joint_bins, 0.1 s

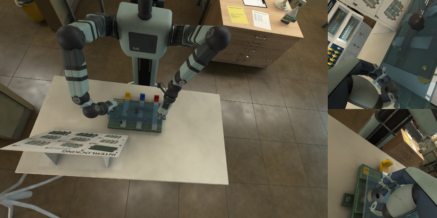R joints 124 6 5 90 -28 -64 -126, 428 -141 66, -1 1 -100, -85 53 1, 21, tips 12 23 104, 20 57 106, 5 56 105, -9 36 47. L joints 138 18 18 134 10 28 -26, 427 137 66, -1 0 -100, -93 37 1, 21, tips 14 -21 104, 21 -54 105, 6 -56 105, -8 -35 48. Torso joints 735. Base. Camera 786 62 923, -41 10 -91, -5 99 13

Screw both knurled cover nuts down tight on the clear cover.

128 128 128 128 128 128 128 19 128 127 128 128 128 128 128 128 128 128 128 128 127 135 125 125 119 119 106 19 128 128 128 128 128 128 128 128 128 128 128 128 128 128 128 128
